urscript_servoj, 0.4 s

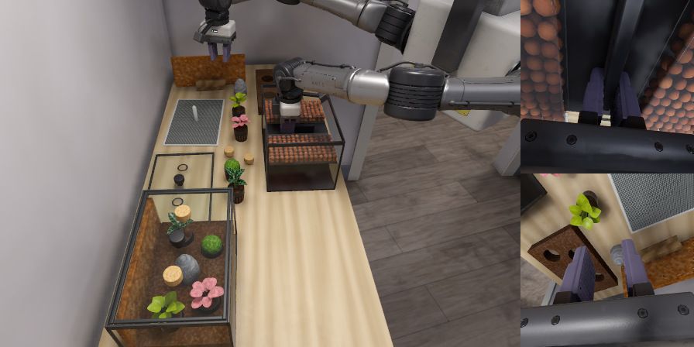R joints 112 65 -105 85 99 -96 -23, 530 -481 246, 0 0 -100, 68 -74 0, 32. L joints 100 -14 -107 71 106 -75 53, 466 -196 119, 0 0 -100, 49 87 0, 12. Torso joints 240. Base. Camera 976 468 739, -38 -61 -70, -85 53 0
servoj([1.9593, 1.1328, -1.8343, 1.4875, 1.7283, -1.6749, -0.4012]) # right
rq_move(168) # right
servoj([1.7422, -0.2489, -1.8724, 1.2455, 1.8426, -1.3056, 0.9197]) # left
rq_move(223) # left
set_torso([0.240])
set_base([0.000, 0.000, 0.0000])

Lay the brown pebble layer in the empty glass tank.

servoj([1.9597, 1.1323, -1.8400, 1.4874, 1.7289, -1.6692, -0.4018]) # right
servoj([1.6269, -0.2795, -1.9632, 1.1970, 1.7788, -1.2168, 0.9143]) # left
rq_move(255) # left
set_torso([0.242])
set_base([0.000, 0.000, 0.0001])
